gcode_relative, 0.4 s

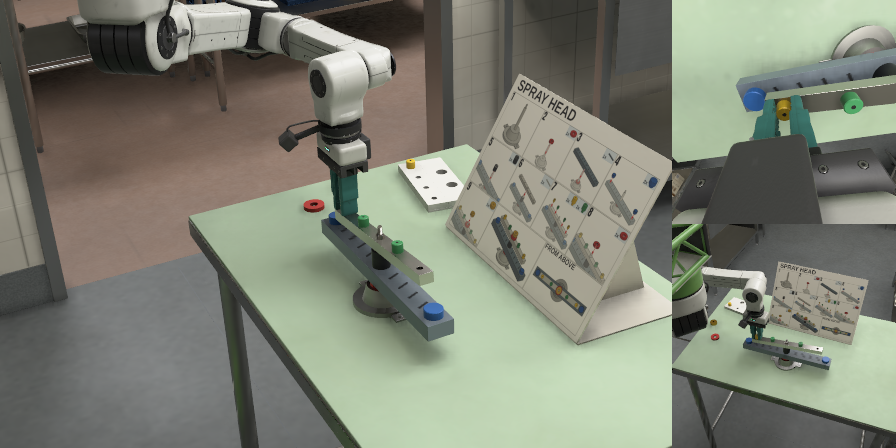R 619 -89 119, 0 0 -100, 0 -100 0, 17. Base. Camera -1 -1540 935, 34 81 -47, 91 -41 -6

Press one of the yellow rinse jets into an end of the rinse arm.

G91 G1 X0.4 Y-0.1 Z11.0 A0.0 B0.0 C0.0 S7.6
